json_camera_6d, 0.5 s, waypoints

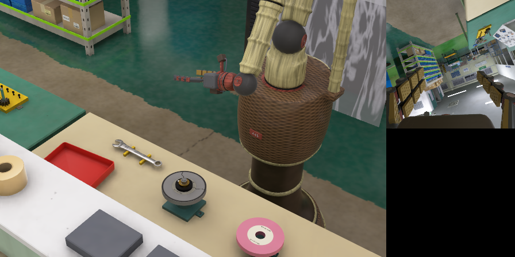R -19 -192 2121, -70 -15 70, -71 12 -69, 106. Camera 1431, 0 -79 -62
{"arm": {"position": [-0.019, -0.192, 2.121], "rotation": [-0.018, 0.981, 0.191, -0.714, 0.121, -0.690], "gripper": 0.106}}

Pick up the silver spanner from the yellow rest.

{"arm": {"position": [-0.052, -0.153, 2.119], "rotation": [-0.236, 0.937, -0.255, -0.869, -0.322, -0.376], "gripper": 0.070}}
